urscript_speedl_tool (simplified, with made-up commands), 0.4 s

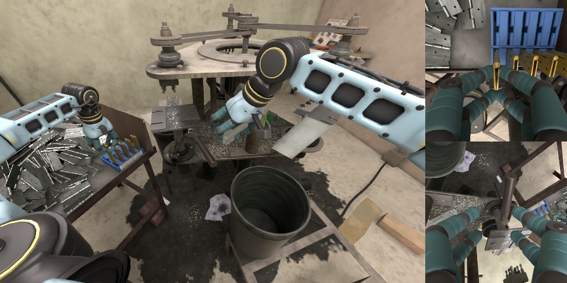R 41 272 361, -35 89 29, -89 -21 -41, 39, tips 19 -28 131, 19 28 131, -19 28 131, -19 -28 131. L -408 433 473, -8 100 5, 51 0 86, 0, tips 19 9 130, 19 -8 130, -19 -5 130, -19 5 130. Base. Head 29 40. Camera 571, 0 65 76, 100 0 0

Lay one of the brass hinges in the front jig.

right: speedl(in_tool([0.000, 0.000, 0.000, 0.00, 0.00, 0.00]), a=5)
right: rq_move(164)
right: set_thumb([0.000, 0.000, 0.000])
right: set_index([0.000, 0.000, 0.000])
right: set_middle([0.000, 0.000, 0.000])
right: set_ring([0.000, 0.000, 0.000])
left: speedl(in_tool([-0.001, 0.000, -0.014, 0.00, 0.00, 0.00]), a=5)
left: rq_move(255)
left: set_thumb([0.000, 0.000, 0.000])
left: set_index([0.000, 0.000, 0.000])
left: set_middle([0.000, 0.000, 0.000])
left: set_ring([0.000, 0.000, 0.000])
set_base([0.000, 0.000, 0.000])
set_head([0.00, 0.00])
